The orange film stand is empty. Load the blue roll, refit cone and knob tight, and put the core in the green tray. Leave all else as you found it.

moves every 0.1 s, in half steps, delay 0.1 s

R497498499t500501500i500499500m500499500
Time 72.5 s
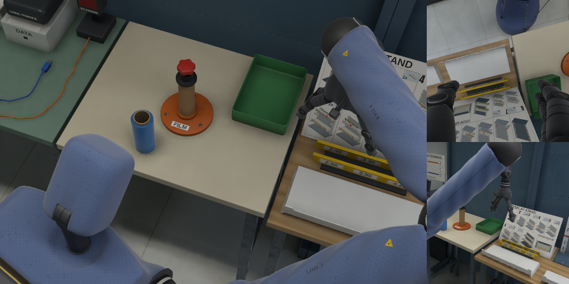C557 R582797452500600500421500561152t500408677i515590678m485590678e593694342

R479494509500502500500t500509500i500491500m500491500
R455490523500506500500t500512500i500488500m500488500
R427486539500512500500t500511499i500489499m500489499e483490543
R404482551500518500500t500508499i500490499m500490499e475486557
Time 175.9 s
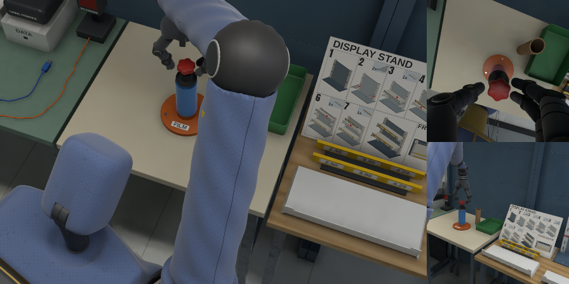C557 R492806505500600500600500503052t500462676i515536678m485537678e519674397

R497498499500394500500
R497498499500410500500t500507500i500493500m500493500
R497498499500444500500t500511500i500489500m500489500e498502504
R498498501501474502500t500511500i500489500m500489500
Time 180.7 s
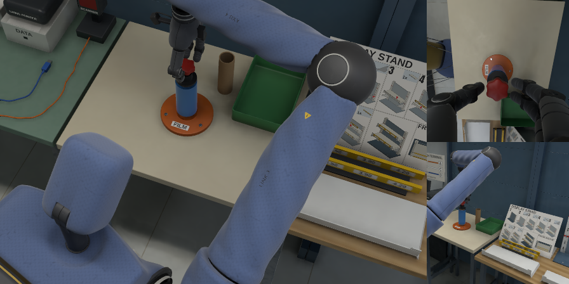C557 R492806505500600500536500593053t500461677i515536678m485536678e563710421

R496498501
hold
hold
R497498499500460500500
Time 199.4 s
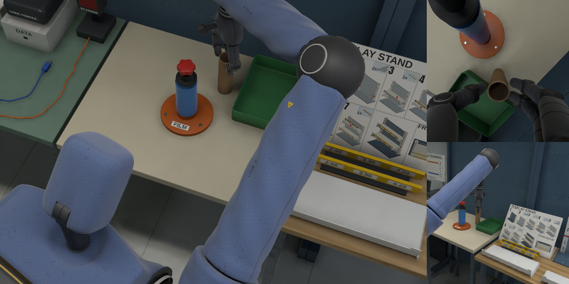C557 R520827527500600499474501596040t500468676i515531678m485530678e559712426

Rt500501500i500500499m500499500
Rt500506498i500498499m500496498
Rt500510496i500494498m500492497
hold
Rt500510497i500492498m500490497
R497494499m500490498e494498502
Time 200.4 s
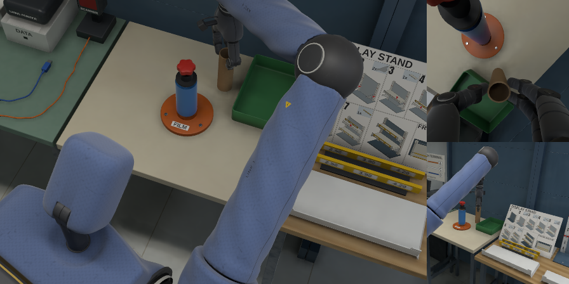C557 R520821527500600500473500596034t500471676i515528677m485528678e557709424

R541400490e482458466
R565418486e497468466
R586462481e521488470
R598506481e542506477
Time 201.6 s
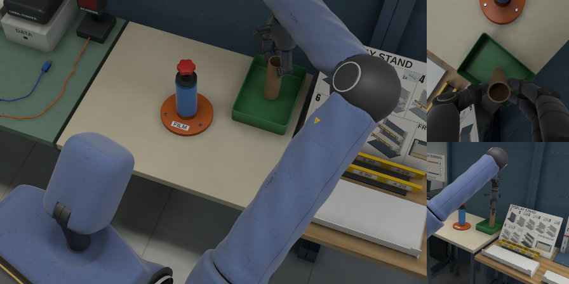C557 R553824521500600499474501596034t500471676i515528677m485528678e572710413

R497508499
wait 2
Rt500508498i500494499m500493498
Rt500503500i500498500m500498500
R498498501t500499500i500501500m500501500
Rt500498500i500502500m500502500
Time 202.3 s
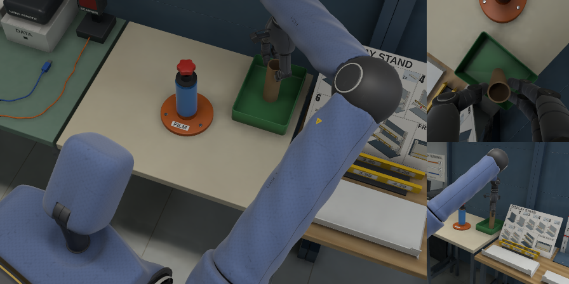C557 R553826521500600500474500596035t500471676i515528677m485528678e573711414

R497498499t500497500i500503500m500503500
Rt500497500i500503500m500503500
hold
Ri500502500m500503500
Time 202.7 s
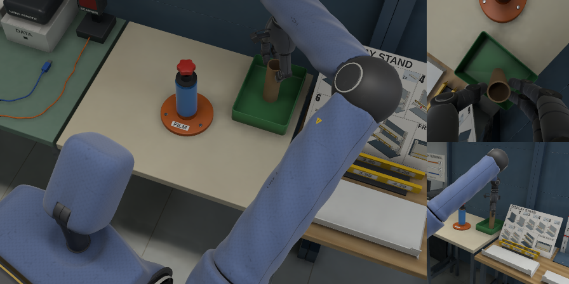C557 R553826521500600500474500596041t500467676i515531678m485531678e573711414

hold
Rt500499500i500502500
R497480499t500491501i500509501m500508500
R497450499t500487501i500513501m500512500
R497422499t500489500
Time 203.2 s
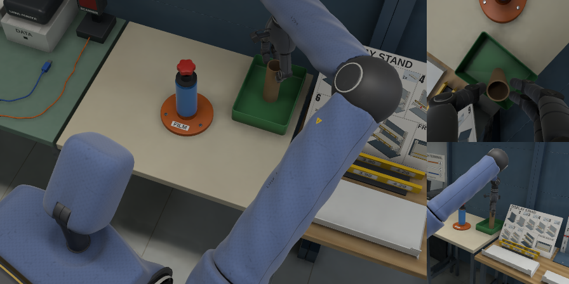C557 R553825521500600500474500596049t500464676i515535678m485535678e573710413

R494406499i500506500e462460487
R496410501e459460489
R496430501e468472495
R500458500
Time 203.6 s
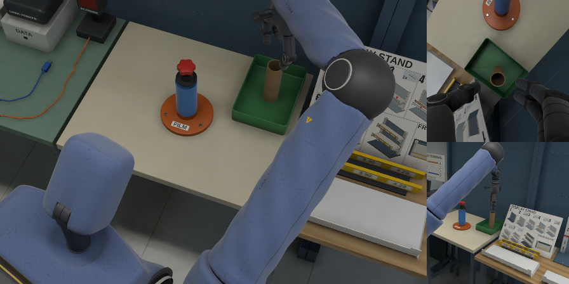C557 R552807521500600500473500596070t500453676i515545678m485545678e566702409

R500482500
hold
hold
hold
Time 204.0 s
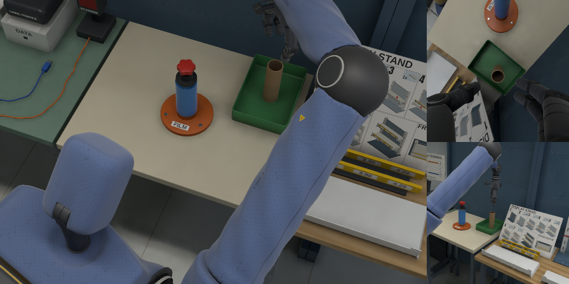C557 R553801521500600500474500596070t500453676i515546678m485545678e563699409

hold
hold
hold
hold
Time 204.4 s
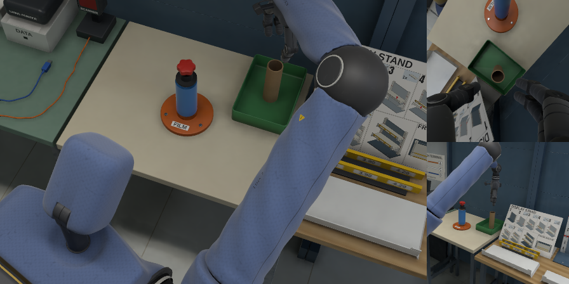C557 R553801521500600500474500596070t500453676i515546678m485545678e563699409

hold
hold
hold
hold
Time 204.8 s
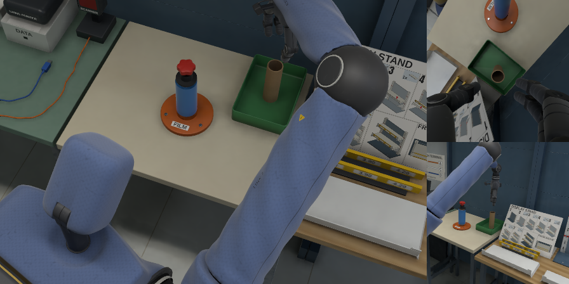C557 R553801521500600500474500596070t500453676i515546678m485545678e563699409

done
